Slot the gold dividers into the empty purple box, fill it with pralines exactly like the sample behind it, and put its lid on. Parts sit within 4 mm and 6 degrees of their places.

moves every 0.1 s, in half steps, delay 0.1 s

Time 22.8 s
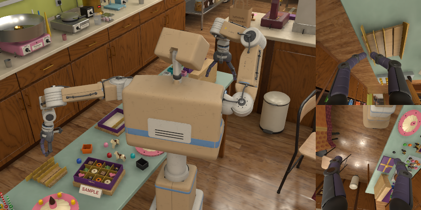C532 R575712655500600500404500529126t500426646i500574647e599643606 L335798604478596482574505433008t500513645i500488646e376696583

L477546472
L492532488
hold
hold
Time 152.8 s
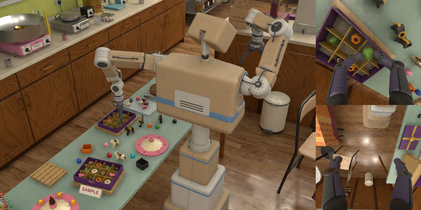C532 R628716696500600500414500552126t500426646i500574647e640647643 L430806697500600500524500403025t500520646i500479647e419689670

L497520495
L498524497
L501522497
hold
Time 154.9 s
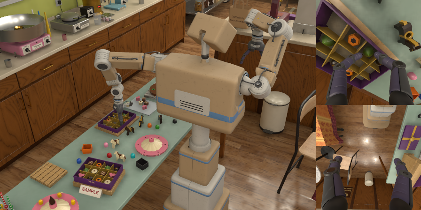C532 R628716697500600500414500552126t500426646i500574647e640647643 L429812697500600500524500403029t500523646i500477646e418693672

L501502497t500495500i500504500
L501502497t500495500i500506500
Lt500495500i500506500
L501500497t500495500i500505500
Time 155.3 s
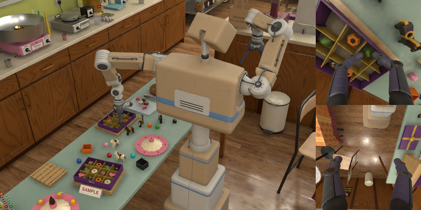C532 R628716697500600500414500552126t500426646i500574647e640647643 L429813697500600500524500403020t500517646i500481647e418693673

Lt500495500i500506500
L499498498t500495500i500506500
Lt500495500i500505500
Lt500498499i500503498
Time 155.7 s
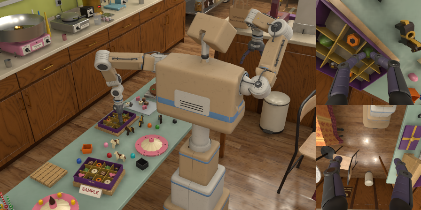C532 R628716697500600500414500552126t500426646i500574647e640647643 L429813697500600500524500403008t500511646i500487647e418694673

Li500503498
hold
L503498498
L506498498
hold
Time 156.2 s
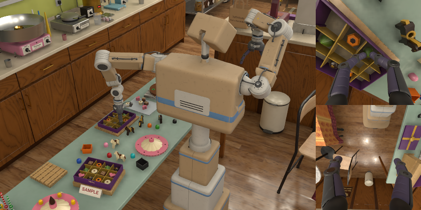C532 R628716697500600500414500552126t500426646i500574647e640647643 L429813697500600500524500403007t500511646i500488646e418694673

hold
hold
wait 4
L501470497t500499500i500501500
L502440503500498500500t500501500i500501500
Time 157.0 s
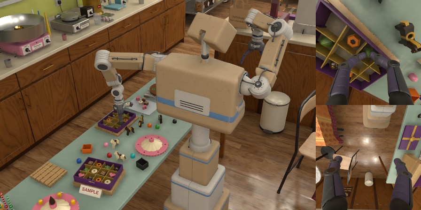C532 R628716697500600500414500552126t500426646i500574647e640647643 L430813697500600500524500403006t500511646i500488646e418694673

L504422528t500508500i500493500
L506422562501498502500i500494500e506466517
L511448595500496500500t500506500e502494551
L512478616500494500500e501520580
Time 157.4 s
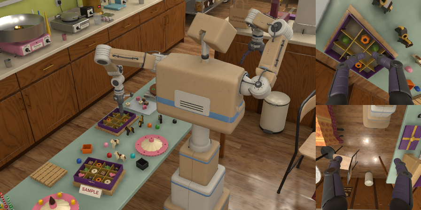C532 R628716696500600500414500552126t500426646i500574647e640647643 L431798706500600500525500403017t500517646i500484646e419685672

L512494627500494500500i500499500e506532598
L513498625500494500500e512540594
L514496626501494502500
L515498621501494502500
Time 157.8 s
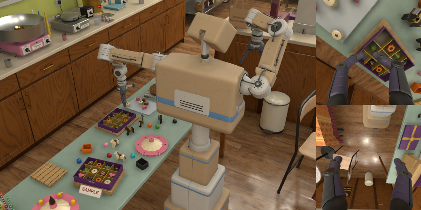C532 R628716697500600500414500551126t500426646i500574647e640647643 L433798729501600500529499404019t500518646i500483646e421691690

L515512616501494502500
L512530604
L505544568501498502500
L502548529
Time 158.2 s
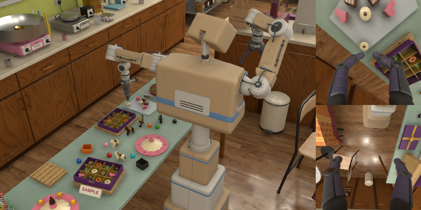C532 R628716697500600500414500552126t500426646i500574647e640647643 L436802756501600499533499405020t500518646i500482646e428700710

L500532504
L498510497503500501500
L500498496
hold
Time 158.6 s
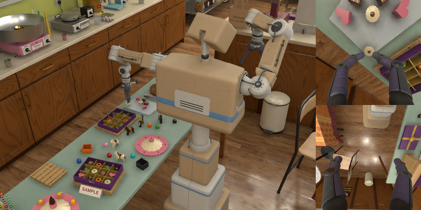C532 R628716696500600500414500551126t500426646i500574647e640647643 L436808758500600500533499406020t500518646i500482646e432703715

L501498497
L501506497
L500514496
L500518496
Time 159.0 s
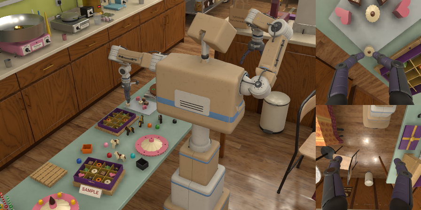C532 R628716697500600500414500552126t500426646i500574647e640647643 L436809758500600500533500406020t500518646i500482646e432704715

L500514496
hold
hold
hold
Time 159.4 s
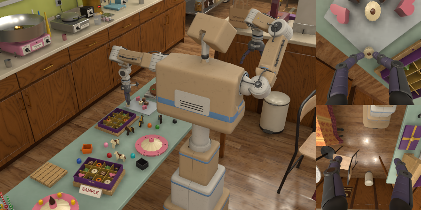C532 R628716697500600500414500552126t500426646i500574647e640647643 L436812757500600500533500406019t500518646i500482646e433705716

hold
L501498497t500496500i500504500
hold
Lt500495500i500504500
Lt500495500i500499500
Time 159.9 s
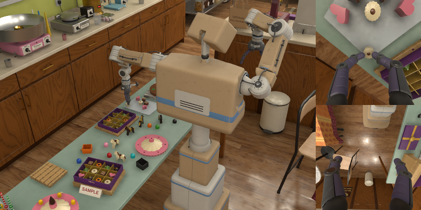C532 R628716697500600500414500552126t500426646i500574647e640647643 L436812757500600500533500406015t500516646i500484647e433705716

Lt500495500
Lt500499499i500502499
Lt500497498i500508497
Lt500496498i500510497
L501494497
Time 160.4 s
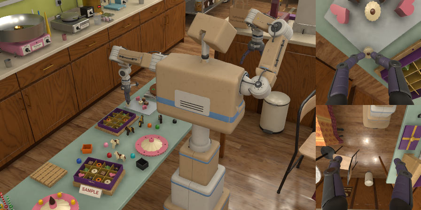C532 R628716697500600500414500552126t500426646i500574647e640647643 L436812757500600500533500406012t500513646i500485646e433705716

L502470496
L500442493
L495416477
L490406454500502500500
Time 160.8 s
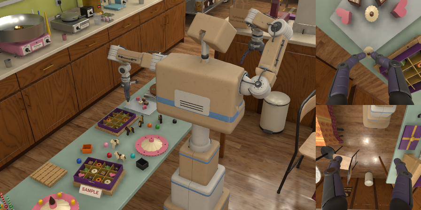C532 R628716697500600500414500552126t500426646i500574647e640647643 L435804757500600500533500406011t500513646i500486646e431703714

L482432419500504500500
L475466390500506500500e463464408
L474488377499508498500
L474498377499508498500
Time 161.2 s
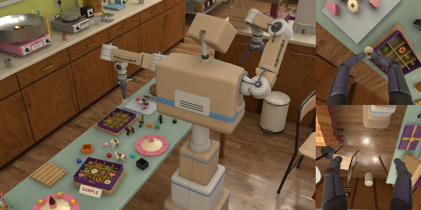C532 R628716696500600500414500552126t500426646i500574647e640647643 L431793740500600501530501405011t500513646i500486646e423694698

L474510381497508499500
L476524392498506501500e492484432
L484538427500504500500e494506461
L493544462
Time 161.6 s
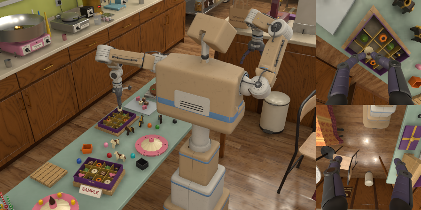C532 R628716696500600500414500552126t500426646i500574647e640647643 L426797717500600500525500403011t500513646i500486646e419688680

L496530486
L500510496
hold
hold
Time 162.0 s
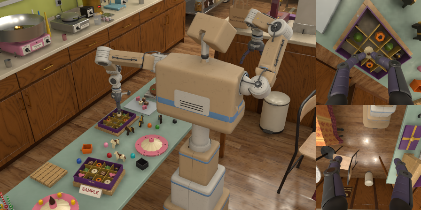C532 R628716697500600500414500552126t500426646i500574647e640647643 L425802715500600500524500403011t500513646i500486646e419690679

hold
hold
L502514499
L502530499
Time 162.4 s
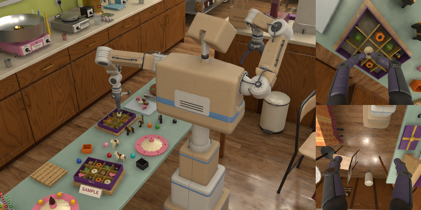C532 R628716697500600500414500552126t500426646i500574647e640647643 L425802714500600500525500403011t500513646i500486646e419690679

L500534500
L501530497500500500500
L502524496
L501520497
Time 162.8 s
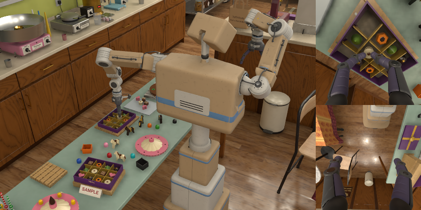C532 R628716697500600500414500552126t500426646i500574647e640647643 L425810714500600500525500403011t500513646i500486646e419694683

L501510497
L501502497
hold
hold
hold
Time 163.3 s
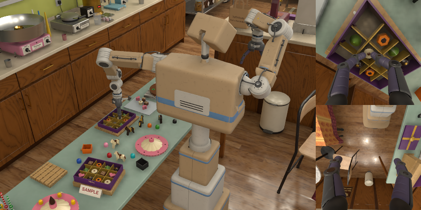C532 R628716697500600500414500552126t500426646i500574647e640647643 L425812715500600500525500403011t500513646i500486646e419695685

Lt500497498i500505498
L501492497t500501500i500501500
L501470497t500503500i500498500
L504446502i500497501
L521430525500502500500
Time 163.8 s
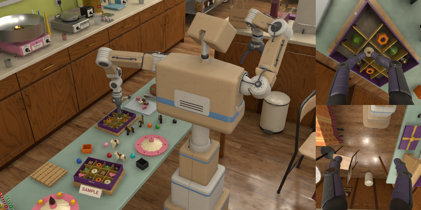C532 R628716697500600500414500552126t500426646i500574647e640647643 L425809715500600500525500403013t500515646i500486646e419694684

L538428549500506500500
L555452576500508500500
L566478596500510500500
L570494603500512500500
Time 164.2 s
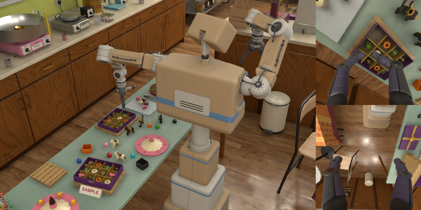C532 R628716696500600500414500552126t500426646i500574647e640647643 L434798727500600500521500402016t500516646i500484647e420690686

L571498600500512500500
L571498597500512500500
L571498597500510500500
L565514591500510500500
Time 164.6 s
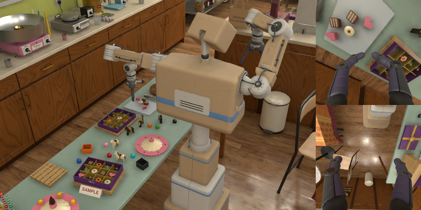C532 R628716697500600500414500551126t500426646i500574647e640647643 L448798748500600499512499401016t500516646i500484647e426698706

L557532578503508501500
L538546552
L516546521503502501500
L502528503
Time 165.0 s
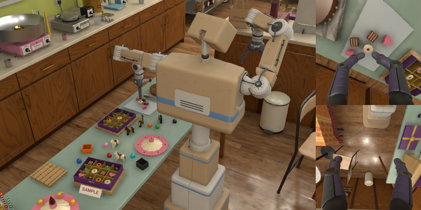C532 R628716697500600500414500551126t500426646i500574647e640647643 L458805762500600500508500400016t500516646i500484647e437705721

L500510496
hold
hold
hold
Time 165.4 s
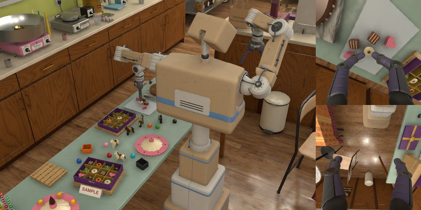C532 R628716696500600500414500552126t500426646i500574647e640647643 L458808762500600500507500400016t500516646i500484647e438707722

hold
L501494497
hold
hold
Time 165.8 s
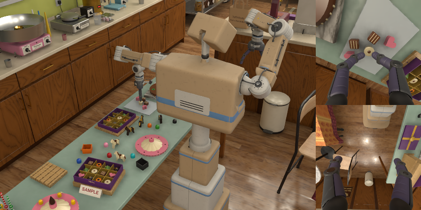C532 R628716697500600500414500552126t500426646i500574647e640647643 L458808763500600500507500400016t500516646i500484647e438707722

hold
L500506496t500502500i500498500
L497516495
L497518495
L501514497
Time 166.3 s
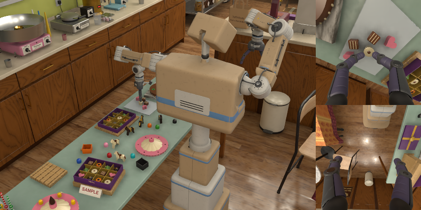C532 R628716697500600500414500552126t500426646i500574647e640647643 L458810762500600500508500400019t500518646i500483647e438708722

L503506498500500500500
hold
L501496497
hold
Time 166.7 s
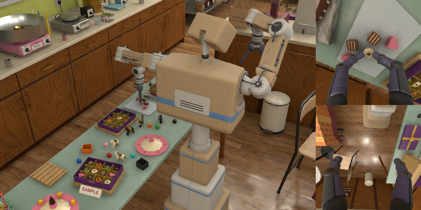C532 R628716697500600500414500552126t500426646i500574647e640647643 L458812762500600500508500400020t500518646i500482647e439709723

Lt500496500i500506499
hold
Lt500495500i500506500
Lt500495500i500499500
Lt500495500
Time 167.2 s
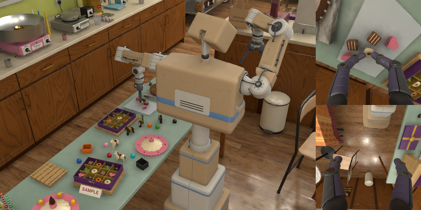C532 R628716697500600500414500552126t500426646i500574647e640647643 L458812762500600500508500400012t500514646i500486647e439709723

Lt500498499i500504499
Lt500496498i500510497
hold
L501494497
L500470496
L498442494
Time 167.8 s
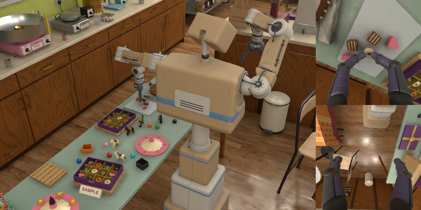C532 R628716697500600500414500552126t500426646i500574647e640647643 L458812762500600500508500400011t500514646i500486647e439709723

L487416480
L471408462500498500500
L448432436500496500500
Re496502505 L429464415498494501500e450470418
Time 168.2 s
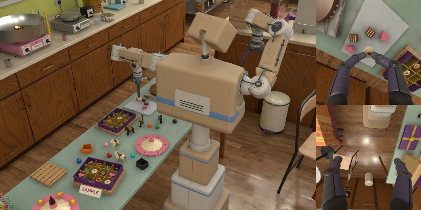C532 R628716697500600500414500551126t500426646i500574647e640647643 L455797759500600501508501400010t500514646i500487646e433702716

L417488403497492499500e451476408
L419496402499492498500
L416498402500492500500
L419498402500492500500
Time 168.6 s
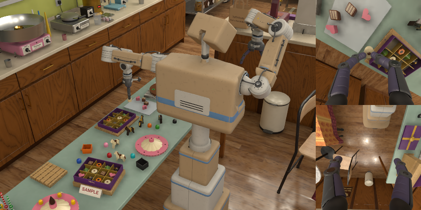C532 R628716697500600500414500552126t500426646i500574647e640647643 L439793741500600500513500401010t500514646i500487646e422696697

L416496402498492501500
L417496403500492500500e492480413
L417496403500492500500
L417500403500492500500
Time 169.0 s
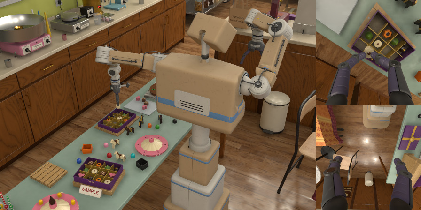C532 R628716697500600500414500552126t500426646i500574647e640647643 L421793721500600500519500402010t500514646i500487646e419690678

L421510406498492501500
L430522416500494500500
L452536443
L475544471
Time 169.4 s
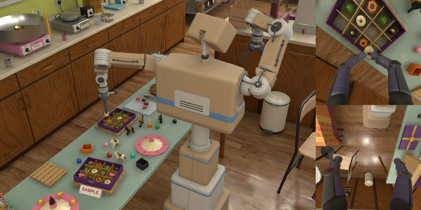C532 R628716696500600500414500552126t500426646i500574647e640647643 L405796703501600500524500403010t500514646i500487646e419688665

L494530490
L500510496
L503498498
hold
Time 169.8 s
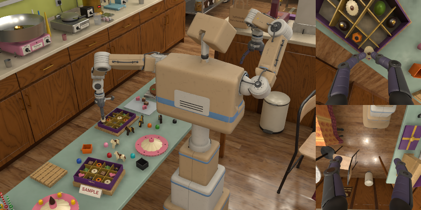C532 R628716697500600500414500552126t500426646i500574647e640647643 L401802699500600500524500403010t500514646i500487646e419692665

hold
hold
L499514498
L499530498500498500500
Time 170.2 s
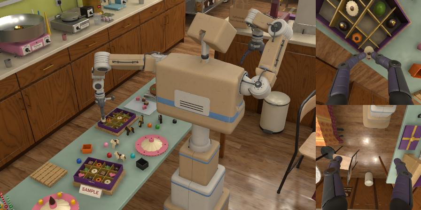C532 R628716697500600500414500552126t500426646i500574647e640647643 L402802699500600500524500403010t500514646i500487646e419692665

L499534498
L499528498
L501524497
L501522497
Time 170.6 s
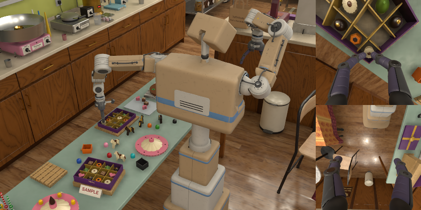C532 R628716697500600500414500552126t500426646i500574647e640647643 L401809699501600500525500403010t500514646i500487646e418697667

L501512497
hold
hold
hold
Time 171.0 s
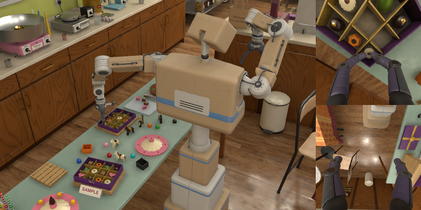C532 R628716697500600500414500552126t500426646i500574647e640647643 L401812699500600500525500403010t500514646i500487646e418699668

Li500507497
Lt500498499i500503499
Lt500502500i500499500
Lt500503500i500497500
Li500496500
Li500497500
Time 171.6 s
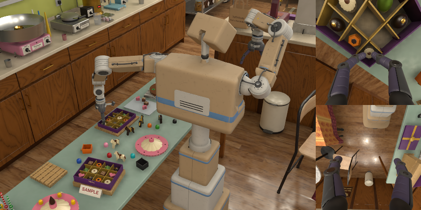C532 R628716697500600500414500552126t500426646i500574647e640647643 L401812699500600500525500403012t500515646i500487646e418699668

L501480497
L502452499i500498501
L519432512500504500500e503458486
L549426533500510500500e504458495
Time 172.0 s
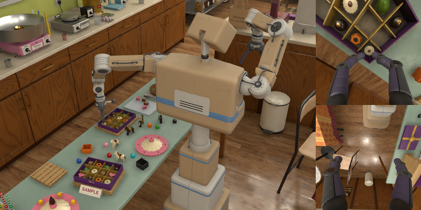C532 R628716697500600500414500552126t500426646i500574647e640647643 L401806700500600500525500403017t500517646i500484647e418696667

L578440555500518500500
L594470570500524500500i500501500
L606490582500528500500
L605498580499528498500
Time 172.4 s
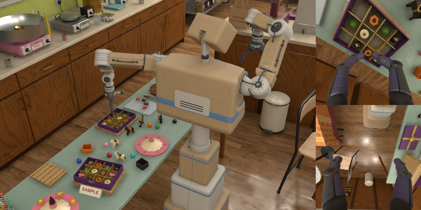C532 R628716696500600500414500552126t500426646i500574647e640647643 L418797712500600500511500401017t500517646i500484647e419690670

L606498577499528498500
L609496578502528499500e512528594
L609496578502528499500e519532597
L608496581502530499500e530534604
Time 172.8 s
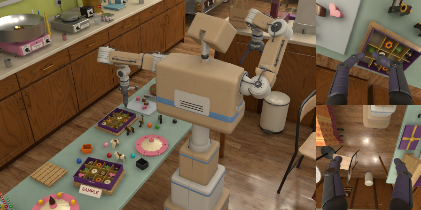C532 R628716697500600500414500552126t500426646i500574647e640647643 L440797729500600500491500400016t500517646i500484647e420693688

L600506576500528500500
L596520569500524500500
L578536555500518500500
L544548529
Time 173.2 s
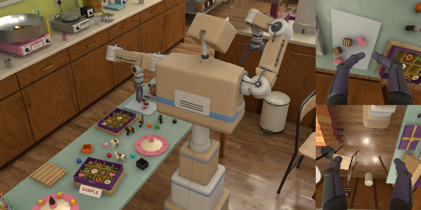C532 R628716697500600500414500552126t500426646i500574647e640647643 L459799743500600499474500403016t500517646i500484647e428700710

L515542509
L502522499
hold
hold
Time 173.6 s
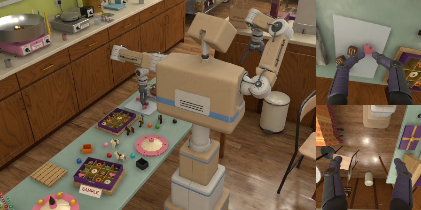C532 R628716697500600500414500551126t500426646i500574647e640647643 L464808747500600499471499404016t500517646i500484647e434704718

hold
L501506497t500502500i500498500
L501516497500496500500
L501518497
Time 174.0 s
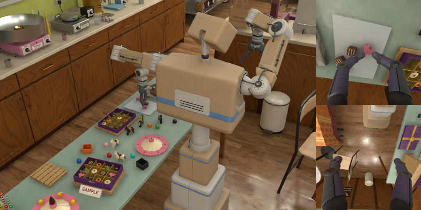C532 R628716697500600500414500552126t500426646i500574647e640647643 L464809747500600499471499404018t500518646i500483647e434704718

L501512497
L501506497
hold
hold
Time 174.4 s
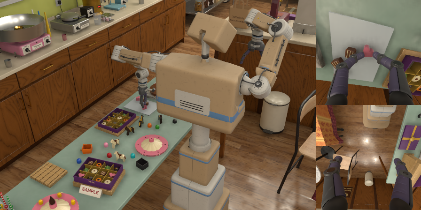C532 R628716697500600500414500552126t500426646i500574647e640647643 L464812747500600499472499404020t500519646i500482647e435706719

hold
Lt500495500i500506500
hold
Lt500495500i500501500
Lt500494500i500500499
Lt500499500i500503499
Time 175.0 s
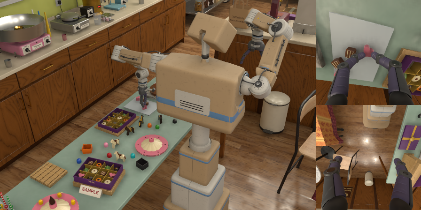C532 R628716697500600500414500552126t500426646i500574647e640647643 L464812747500600500472500404014t500515646i500485647e435706719

Lt500496498i500509497
Lt500495497i500511496
hold
L501482497
L501452497i500509497
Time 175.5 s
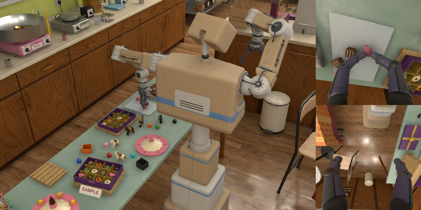C532 R628716697500600500414500552126t500426646i500574647e640647643 L464812747500600499472499404011t500514646i500486646e435706719

L491424486502498499500
L474408467500494500500
L452418443500488500500
L430452419500480500500e449474402
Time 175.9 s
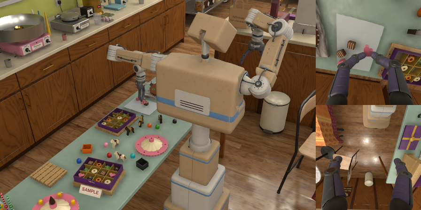C532 R628716697500600500414500551126t500426646i500574647e640647643 L461796744500600500475500403011t500514646i500487646e429701712

L416482404500474500500e457480388
L412496399498472501500
L410498399498472501500
L412496402498472501500e487476383
